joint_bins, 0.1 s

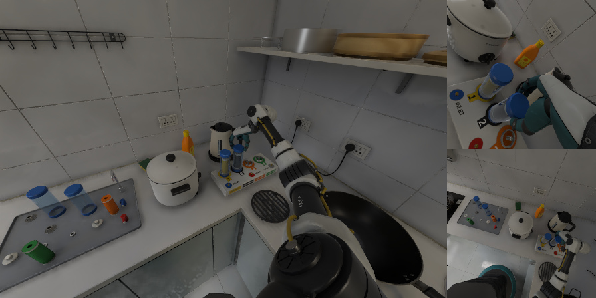R joints 37 61 68 73 -83 -37, 479 -608 999, 0 -1 -100, 94 34 -1, 50, tips 15 15 124, 25 79 125, 7 80 125, -9 41 57, -21 40 52. Torso joints 347. Base. Head -45 34. Camera 72 -69 1465, 57 -59 -58, -71 -71 2

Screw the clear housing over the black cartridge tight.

112 134 145 114 142 171 93 128 128 128 128 128 128 128 128 128 127 129 127 128 128 128 128 128 128 128 128 128
